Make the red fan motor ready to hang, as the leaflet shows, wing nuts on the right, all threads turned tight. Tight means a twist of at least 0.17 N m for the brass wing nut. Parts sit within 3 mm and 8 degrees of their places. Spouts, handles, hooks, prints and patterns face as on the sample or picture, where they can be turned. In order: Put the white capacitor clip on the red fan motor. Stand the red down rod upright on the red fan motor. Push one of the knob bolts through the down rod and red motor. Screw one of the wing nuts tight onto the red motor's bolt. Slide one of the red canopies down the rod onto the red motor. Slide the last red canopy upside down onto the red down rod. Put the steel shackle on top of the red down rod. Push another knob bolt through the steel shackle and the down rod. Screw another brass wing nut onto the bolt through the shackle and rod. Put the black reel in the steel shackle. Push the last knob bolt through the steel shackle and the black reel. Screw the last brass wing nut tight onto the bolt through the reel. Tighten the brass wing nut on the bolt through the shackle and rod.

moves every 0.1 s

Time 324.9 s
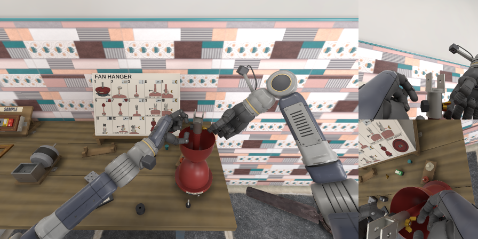C536 R523583348415534460503580560005t516533604i519561608m507544567r490541560l478540554e592592296 L509583354587531537502574433015t516474606i517434607m506456567r490459559l478460554e405616275 E500536

R500500499m500500506r500500504l500500503 L494499499488500499500m500500505r500501505l501502503
Rt501499501m500500502l500500503 L498499499484500500500m500501504r500501505l501501503
Rm500500502r500500502 L500499498482500500500r500500502e485471517
Rm500500502r500500502 L500500498482500499500m500500501r500500501
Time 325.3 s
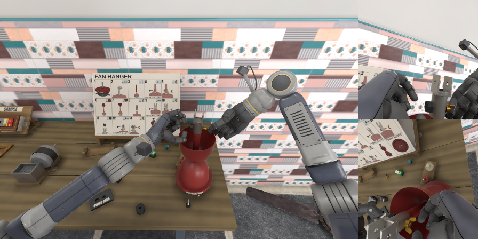C536 R523583348415534460504580560006t517532606i518563608m507544572r490541564l478540558e592592296 L507583354588538529503556417013t517473606i517434607m506457573r490460565l479461558e399606280 E500536

Rl500500501 L500499498483500499500m500500501r500500501l500500501
Rr500499501 L500499499483500499500l500500501
Rr500499501 L500499499482500499500e491465515
Rl501499501 L500499499482500500500
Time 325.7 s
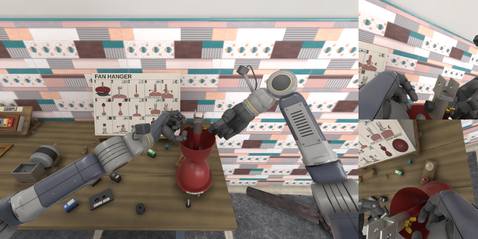C536 R523583348415534460504580560007t517532606i518563608m507544574r490541565l478540559e592592296 L507583353588543518503532405012t517472606i517434607m506457574r490460566l478461559e395594286 E500536

L500499499482500500500
L500499499482500499500
L499499499483500499500
L499500499483500499500
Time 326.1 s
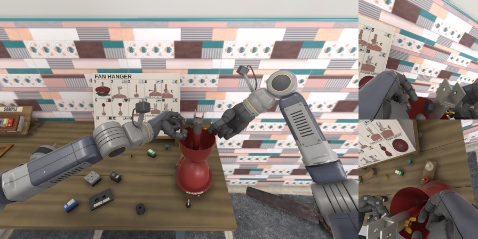C536 R523583348415534460504580560007t517532606i518563608m507544574r490540566l479539560e592592296 L507584353589546505504505400012t517472606i517434607m506457574r490460566l478461559e393580290 E500536

L500500498483501499500e501477507
L501499498486501500500
L500499499491500500500
L500499499496500500500
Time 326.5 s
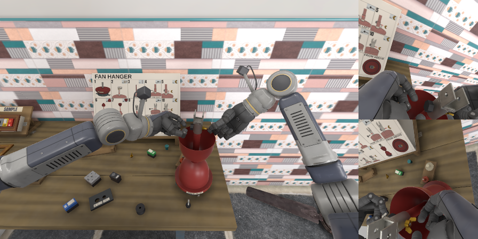C536 R523583348415534460504580560007t517532606i518563608m507544574r490540566l479539560e592592296 L507584352589545495503484401012t517472606i517434607m506457574r490460566l478461559e394573292 E500536

L500500498499500500500
hold
L500499499
hold
L501499500503502500500
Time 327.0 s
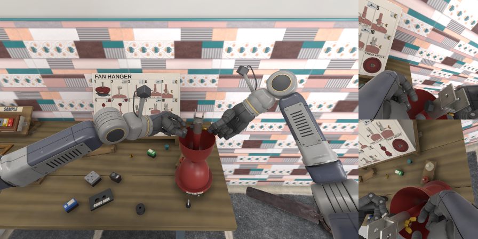C536 R523583348415534460504580560007t517532606i518563608m507544574r490540566l479539560e592592296 L507584352589545495503483402012t517472606i517434607m506457574r490460566l478461559e394573292 E500536

L502500500506505499500e500504499
L502500501509507499500
L502500502512508499500
L503500501513509499500
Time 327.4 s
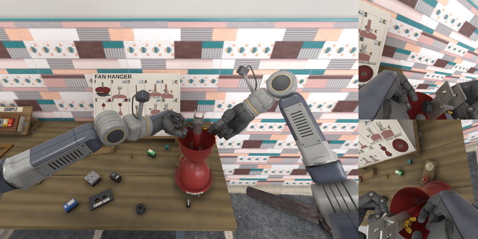C536 R523583348415534460504580560007t517532606i518563608m507544574r490540566l479539560e592592296 L508584353589545492495493400012t517472606i517434607m506457574r490460566l478461559e394576291 E500536

L504499501513509499500
L504499502512509499500
L505500501511508499500e506516501
L506499499508505499500e506510502
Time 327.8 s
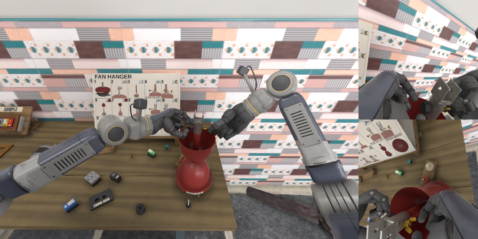C536 R523583348415534460504580560007t517532606i518563608m507544574r490540566l479539560e592592296 L510584354589545488481512402012t517472606i517434607m506457574r490460566l478461559e395583291 E500536

L507499498e505505503
L507499497501501500500e504501504
L505499497e502499503
Le502499502
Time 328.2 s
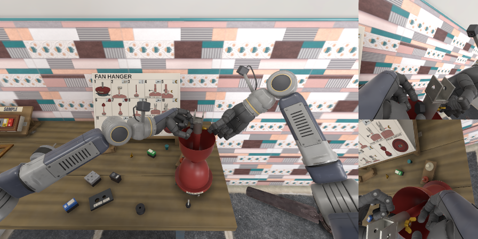C536 R523583348415534460504580560007t517532606i518563608m507544574r490540566l479539560e592592296 L512584353588545488478517404012t517472606i517434607m506457574r490460566l478461559e397583292 E500536

hold
hold
Lt500499500
Lt500495500i500504501
hold
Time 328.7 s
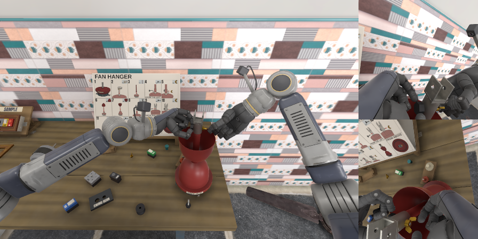C536 R523583348415534460504580560007t517532606i518563608m507544574r490540566l479539560e592592296 L513584353588545488478517404009t517470607i517435608m506457574r490460566l478461559e397584292 E500536

Li500505500
Lt500498500i501505500
Lt500503500i500503500
Lt500497497i501506497m500500499r500500499l501499499
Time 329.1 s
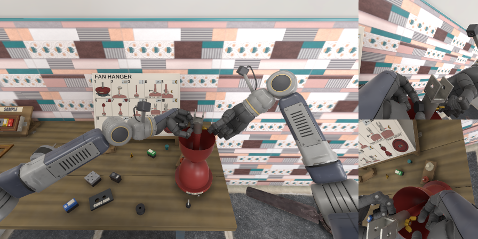C536 R523583348415534460504580560007t517532606i518563608m507544574r490540566l479539560e592592296 L513584353588545488478517404006t517469607i518439609m506457574r490460566l478461559e397584292 E500536

Lt501489494i502511493m500500497r500500497l501499498
Lt502484492i503514491l501499497
Lm500500497r500500497
Lt502483492i503516491m500500497r500500497l500500498
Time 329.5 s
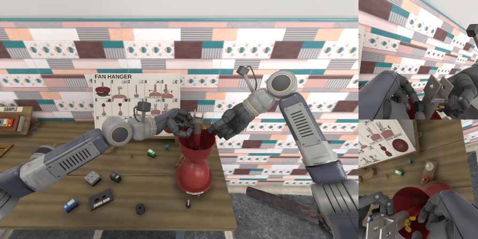C536 R523583348415534460504580560007t517532606i518563608m507544574r490540566l479539560e592592296 L513584353588545488478517404005t518468606i518440608m507457571r490460563l479460556e397584292 E500536

Lm500500497r500500497l500500498
Lm500500497r500500497l500500498
Lm500500497r500500497l501499498
hold
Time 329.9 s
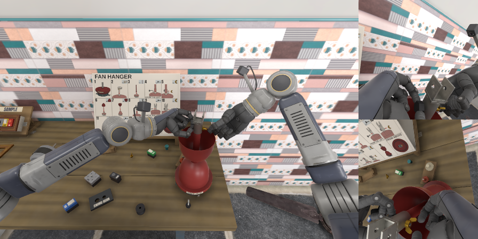C536 R523583348415534460504580560007t517532606i518563608m507544574r490540566l479539560e592592296 L513584353588545488478517404004t518467606i520440608m507456566r490460559l479459553e397584292 E500536

Lm500500497r500499497l500499498
L501499499
hold
Lt502484491m500499498r500499499l500499499
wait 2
Lm500499499r499499499
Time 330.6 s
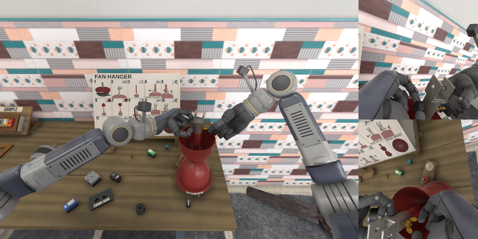C536 R523583348415534460504580560007t517532606i518563608m507544574r490540566l479539560e592592296 L513584353588545488478517404005t518467606i520440608m507456563r490458557l478458551e397583293 E500536

L500499498500497500500
L500499498500493500500
L500500497501490500500
L500499496501489500500e502509499
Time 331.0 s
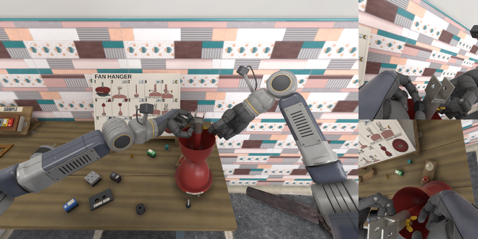C536 R523583348415534460504580560007t517532606i518563608m507544574r490540566l479539560e592592296 L513584353589545496487517402005t518467606i520440609m507455562r490458556l478458551e396581292 E500536

L500499497500490500500e505517499
L499499499500491500500
hold
hold
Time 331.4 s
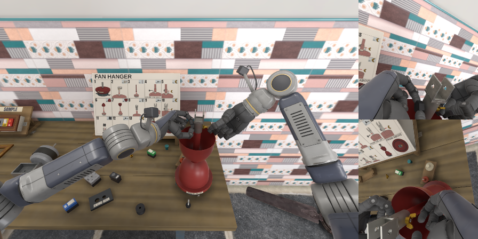C536 R523583348415534460504580560007t517532606i518563608m507544574r490540566l479539560e592592296 L513584353589545507499517401005t518467606i520440609m507455562r489458556l478458551e398588292 E500536

hold
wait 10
Lt503484491i501517489
hold
hold
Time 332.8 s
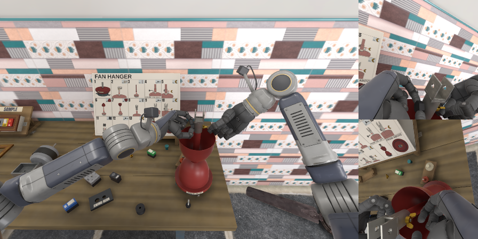C536 R523583348415534460504580560007t517532606i518563608m507544574r490540566l479539560e592592296 L513584353589545507499517402005t518467606i520440608m507455562r489458556l478458551e398588292 E500536

hold
hold
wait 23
Lt504484492
hold
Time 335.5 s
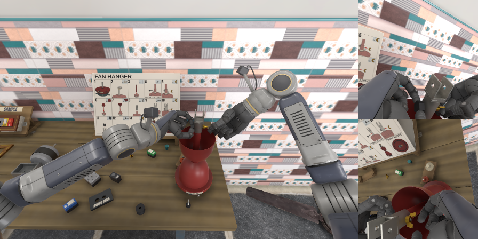C536 R523583348415534460504580560007t517532606i518563608m507544574r490540566l479539560e592592296 L513584353589545507499517402005t519467606i520440608m507455562r489458556l478458551e398588292 E500536

hold
hold
R501500504523501501500i500499500
R502501508547501501500
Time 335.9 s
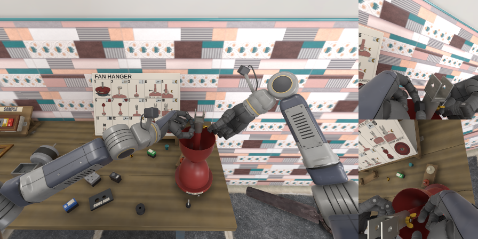C536 R523583349415539465503571571007t517532606i518563608m507544574r490540566l479539560e593595294 L513584353589545507499517402005t519468607i520440608m507455562r489458556l478458551e398588291 E500536

R504500504556499501500e507545461
R505499500556497500500e498550455 Lt503485492i502516490
R503499499555497500500e485553453
R500500499553497500500
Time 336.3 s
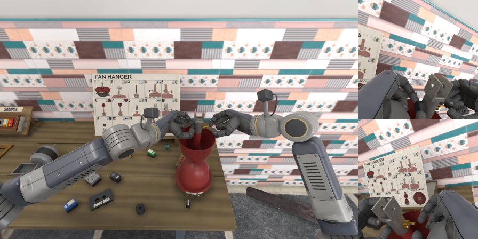C536 R525584353415553504500494600006t517532606i518562608m507544574r490540566l479539560e592616275 L513584353589545507499518402005t520468607i518440608m507455562r489458556l478458551e398588292 E500536

R497500499546497500500e476538459 Li503514491
R496499499539497500500
R496499499535497500500
R497500500524499500500
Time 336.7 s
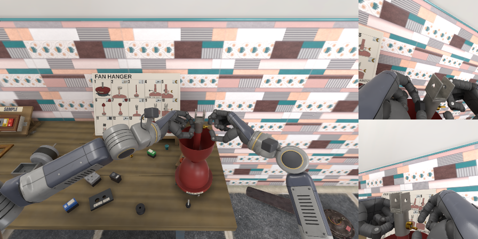C536 R523583353415544528496441581006t517532606i518562608m507544574r490540566l479539560e581630261 L513584353589545507499517402005t521468607i520440608m507455562r489458556l478458551e398588292 E500536

R499500500510500500500 Lt501485492i501515490
hold
hold
hold
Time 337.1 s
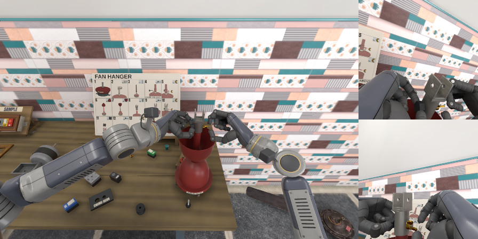C536 R523583354415540534496430571006t517532606i518562608m507544574r490540566l479539560e579631259 L513584353589545507499517402005t520468607i518440608m507455562r489458556l478458551e398588292 E500536

R490500500
R482500501
R487499500
hold
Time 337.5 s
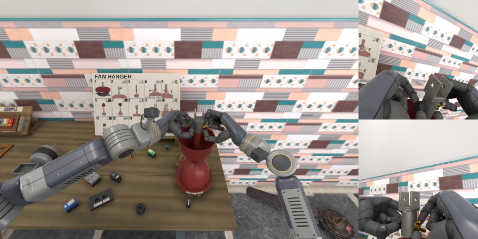C536 R518583355415540534495430571006t517532606i518562608m507544574r490540566l479539560e578631261 L513584353589545507499518402005t520468607i518440608m507455562r489458556l478458551e398588292 E500536

hold
R500499498
hold
Rt501504501i501495500
L500500499t502483491i503516490
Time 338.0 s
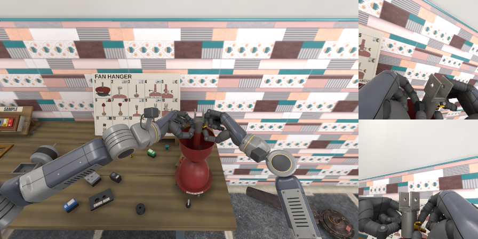C536 R518583354415540534496430571006t517532606i518562608m507544574r490540566l479539560e578631261 L513584353589545507499518402006t520468607i518440608m507455562r489458556l478458551e398588292 E500536

R499500498494500500500i501495500
R498501497480501500500t500502498i500497497e505493513 L501500499
R499501497469502500500t500508495i501492495m500500497r500500498l500500498
R499501497463503500500t501513491i503487491r500500497
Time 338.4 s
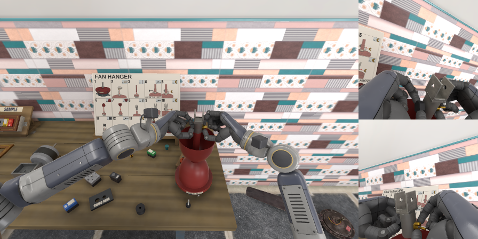C536 R518584354415545526497445584003t518534607i518560608m507544574r490540566l479539560e581628265 L512584353589545507499517402005t520468606i520440608m507455562r489458556l478458551e398588292 E500536

R500501497464503500500t502514492i503486492m500500497l501500497
R500500497478502500500t502514493i502485492m500500497r500500497
Ri501485492m500500497r500500497l501501497
R499500498m500500497
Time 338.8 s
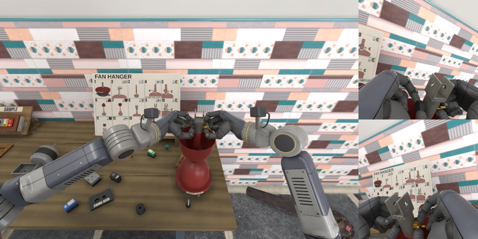C536 R519584353415552510501483598000t516536605i520559607m507544570r490540562l479539557e586621274 L513584353589545507499517402005t520468606i520440608m507455562r489458556l478458551e398588292 E500536

Rt504513492m500500497r500500497l500500498
R498501498496500499500m500500497r500500497l500500498
R498501498482501500500
R499501498472501500500i502486492m500500497r500501498l500501498
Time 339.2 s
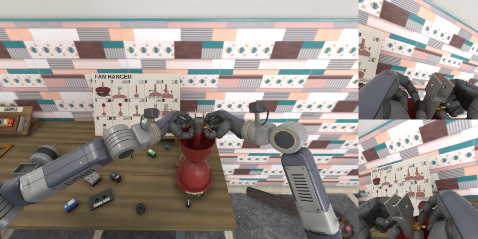C536 R519584352415552505501494600000t515536605i519559607m507544566r491540559l479540553e587618277 L513584353589545507498517402005t520468606i520440609m507455562r489458556l478458551e398588292 E500536

R499501498479501500500
hold
Rt504513493m500501499r499501499l500501499
hold
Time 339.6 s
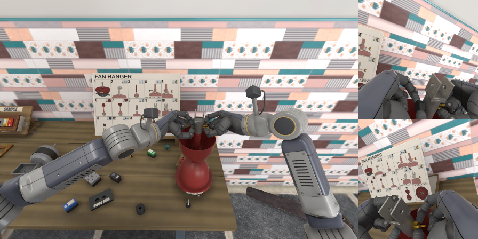C536 R519585352415552496503512599000t517536605i521558607m507544563r490541557l479541552e589614282 L512584353589545507499517402005t520468606i520440608m507455562r489458556l478458551e398588292 E500536

hold
R498499498499499499500r500501499l500501499 L501499499503499500500
R498499499492498499500 L501499499515498500500t501485493i502516489
R498499499484496500500 L501498498528496500500
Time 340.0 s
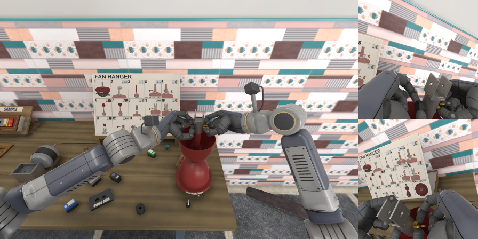C536 R519585352415552490501521598000t517536605i521558607m507545563r490542556l478542551e589612284 L513584353589544515500532405006t520468606i518440608m507455562r489458556l478458551e399593290 E500536

R498499499484496500500r500501499e504481516 L500499498528496500500
R499499498491498500500t505512494 L500499499515497500500i503515491
hold
hold
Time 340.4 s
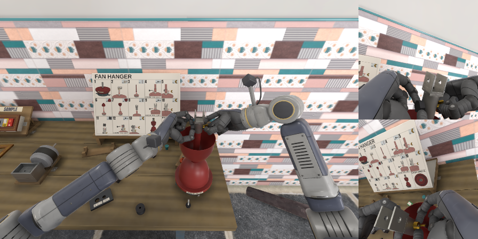C536 R519584352415550482499533595000t516536605i521558607m507545563r490543556l478542551e590607288 L512584353588540526503549413006t522468606i520440609m507455562r489458556l478458551e404607284 E500536

L500498499501500500500
R498500498
hold
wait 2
Lt498485493i501515489
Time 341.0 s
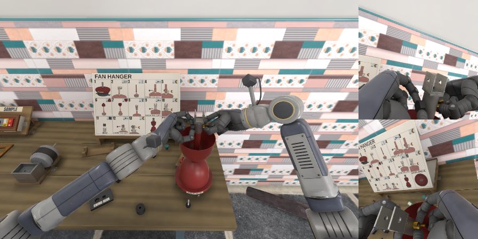C536 R519584352415550482499533595000t516536605i521558607m507545563r490543556l478542551e590607288 L512584353588540526503549413006t522468606i520440609m507455562r489458556l478458551e404607284 E500536

Rt507512494i500488493
hold
Ri499487492
Ri495486490
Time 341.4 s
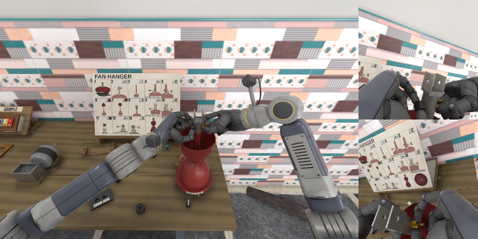C536 R519585352415550482499533594001t519536606i525558607m507545563r490543556l478542551e590607288 L512583353588540526503550413006t521468606i518440608m507455562r489458556l478458551e404607284 E500536

hold
Rt505513494i502487494
R500499498499500499500
R500499498488502499500 L500499500501501500500t498484492i503516490
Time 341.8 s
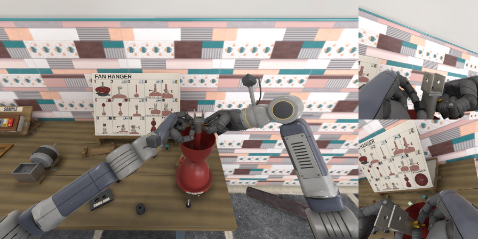C536 R518584352415549481500536593000t518536606i519558608m507545563r490543556l478542551e590607288 L513584353588540526503550413006t521468607i518440608m507455562r489458556l478458551e404607284 E500536

R499500497474504498500 L500498501501502500500
R499500497478503498500 L500498501500502500500
R499500497490501499500t506512494i502488493
hold
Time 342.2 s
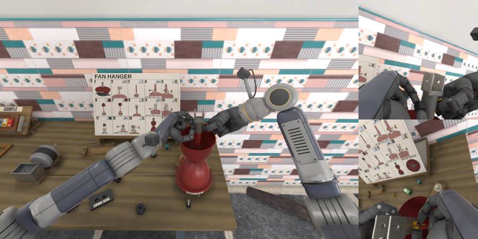C536 R519584351414544473504557582000t518536606i520558607m507545563r490543556l478542551e590601293 L513584354589540523501549413006t521468607i519440608m507455562r489458556l478458551e402604284 E500536

Rt505511494i501489494
Ri500488493
Rt504512494
Ri501489494
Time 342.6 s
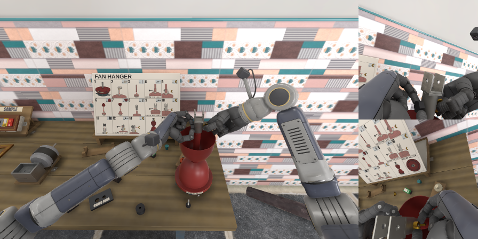C536 R518584351414544473503557582000t518536606i519558607m507545563r490543556l478542551e590601293 L513584354589540523501549413006t521468607i519440608m507455562r489458556l478458551e402604285 E500536

hold
hold
R499499498512498499500 L500499499492500500500
R499499498521498499500i502489495 L500499499485500500500t498486493i503515490e492474513
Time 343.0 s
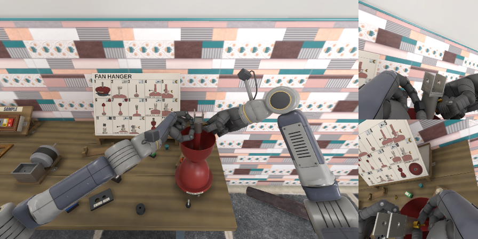C536 R518584351415547477502547588000t519536605i518558607m507545563r490543556l478542551e590602292 L513584353589542520501542409006t520468607i519440608m507455562r489458556l478458551e402602286 E500536

R500499498515499500500 L500499499489500500500i502514490
R500499498506499500500 Lt499487493i503513491
Rt503509496i502491495 Lt499487494
Rt503510495i502490495 Lt498487494i497513492
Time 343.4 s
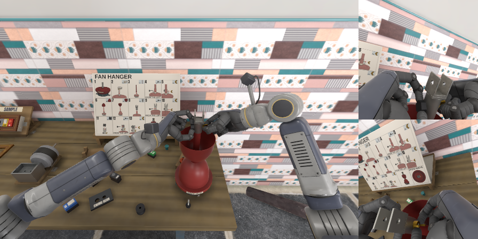C536 R518584351415548481501539592000t520536606i518557607m507545563r490543556l478542551e590606289 L512584354589543517501535406006t521469607i526441608m507455562r489458556l478458551e400598288 E500536

R499499499500500499500t503511495 Li494511493
R499500500500498499500 L502499497501498500500t498487494
R500500501500494499500t502507497i501493496m500500499 L501501497501494501500
R500501499500498500500t500503499i501496498 L501502498500498500500
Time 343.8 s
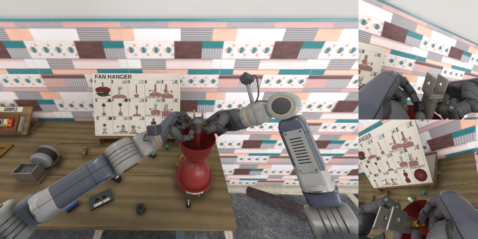C536 R518585352416549477498539592000t520536606i518557607m507545563r490543556l478542551e590605290 L512584353588543521505536407006t518468607i518440608m507455562r489458556l478458551e402601287 E500536

R500501497500508500500 L502502501500509500500
R500500497500509499500t500505498i501495498e504502496 L501501501500510500500
R499498499500501499500t501507497i501494497 L500500500500500500500
R499498500500496500500t500505498i500496498 L500499499500495500500
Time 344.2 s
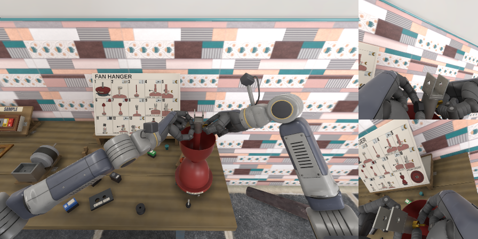C536 R518585351415549482503539592000t519536606i519558607m507545562r490543556l478542551e591606288 L513584354589543516499536407006t518468607i518440608m507455562r489458556l478458551e399596289 E500536

R500498500
Rt501504498
hold
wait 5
R500498498479501499500 L500499499509500500500t502484491i503515491
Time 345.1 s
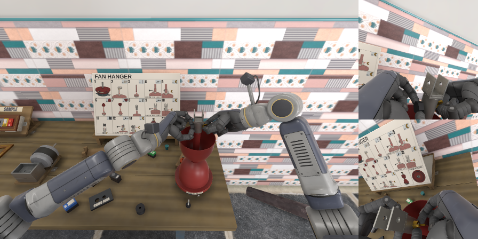C536 R518584351415549481502539592000t519536606i518558607m507545562r490543556l478542551e590605289 L513584353589543517501536407006t518468607i518440608m507455562r489458556l478458551e401598288 E500536

R500498498461502499500 L500499498516500501500
R499498499472502499500t501507498i501493497m500500501 L499499499512499501500t502483491
Rt503510496i502491496 Li502516489
Rt503513494i502489495
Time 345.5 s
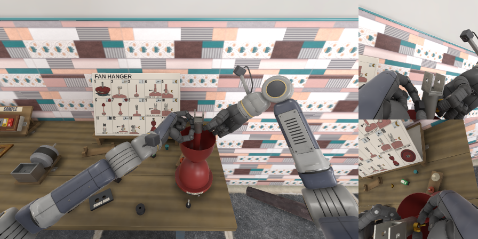C536 R518584351414539467504570571003t517534607i518558607m507545562r490543556l478542551e589597296 L513584353588540524501549413006t520468606i520440608m507455562r489458556l478458551e403605284 E500536

Rt504514492i502488494
Rt504515491i502487493
Rt505515491i503487493
hold
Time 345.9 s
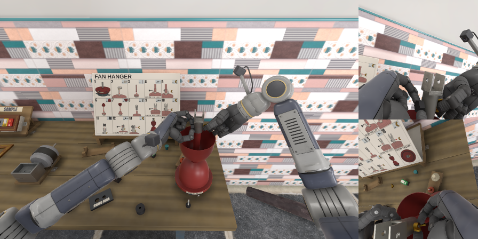C536 R518584351414539467504570571001t516535606i518558607m507545563r490543556l478542551e588597296 L513584353588540524501549413006t521468606i520440608m507455562r489458556l478458551e403605284 E500536

hold
hold
R500500498492500500500 L500499499504500500500i502517488
R500500498487500500500 L500499499506500500500t499482490i502518488
